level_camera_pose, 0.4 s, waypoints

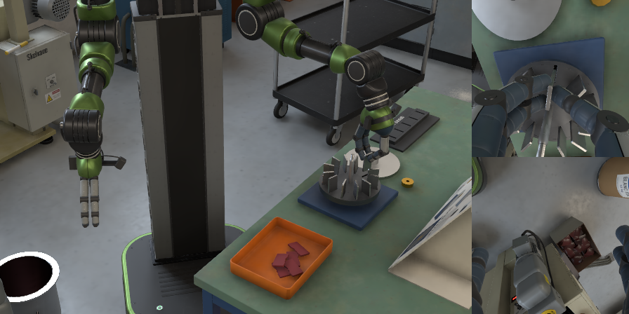R -343 1011 1299, 1 96 -27, 11 -27 -96, 126, tips 0 -75 146, 12 74 147, -12 74 147. L 336 967 1460, -7 99 9, 60 11 -79, 0, tips 0 8 145, 12 -7 146, -12 -8 146. Base. Camera 1084, 0 55 83, 100 0 0
R414753575501596473511473404126t500500500i500500500m500500500 L584742615493599509560511421000t500500500i500500500m500500500 B500500500

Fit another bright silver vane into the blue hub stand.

L584745615493599510560512421000t500486493i500512494m500512495
